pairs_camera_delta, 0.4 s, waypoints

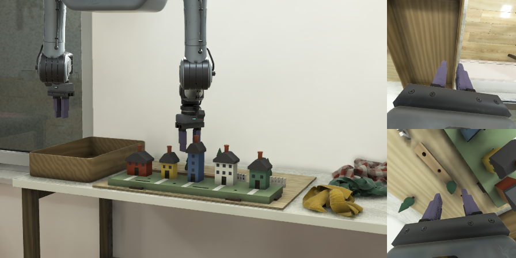R -14 67 2267, -1 99 15, -80 8 -59, 48. L -512 -56 2431, -1 99 14, -87 -8 49, 25. Base. Camera 517, 1 -99 -15

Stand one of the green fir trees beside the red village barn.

R: position x=-1 y=+57 z=+8 | L: position x=+0 y=+0 z=+0 rotation rx=+0.1 ry=+0.3 rz=+0.0 | base forward=+0 left=+0 turn_left=+0.0
